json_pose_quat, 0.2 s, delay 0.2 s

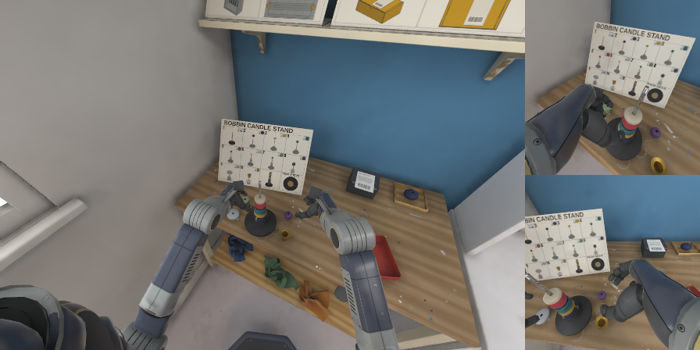R 496 -89 194, 33 55 -77, 85 -52 0, 50, tips 15 14 124, 24 79 125, 7 79 125, -10 40 66, -21 39 59. L 526 100 168, 31 -57 -76, -88 -48 0, 34, tips 15 -13 124, 15 -81 125, 6 -43 74, -10 -40 66, -22 -39 59. Base. Camera 114 8 706, 71 7 -70, 10 -100 0
{"right": {"position": [0.496, -0.089, 0.194], "rotation": [0.167, -0.820, -0.459, -0.297], "gripper": 0.050, "thumb": [0.015, 0.014, 0.124], "index": [0.024, 0.079, 0.125], "middle": [0.007, 0.079, 0.125], "ring": [-0.010, 0.040, 0.066], "little": [-0.021, 0.039, 0.059]}, "left": {"position": [0.526, 0.100, 0.168], "rotation": [0.176, 0.808, -0.477, 0.297], "gripper": 0.034, "thumb": [0.015, -0.013, 0.124], "index": [0.015, -0.081, 0.125], "middle": [0.006, -0.043, 0.074], "ring": [-0.010, -0.040, 0.066], "little": [-0.022, -0.039, 0.059]}, "base": [0.000, 0.000, 0.000]}

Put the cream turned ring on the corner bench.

{"right": {"rotation": [0.168, -0.820, -0.460, -0.296]}, "left": {"position": [0.539, 0.078, 0.163], "gripper": 0.033, "thumb": [0.015, -0.014, 0.124], "index": [0.015, -0.079, 0.125], "little": [-0.021, -0.039, 0.059]}}
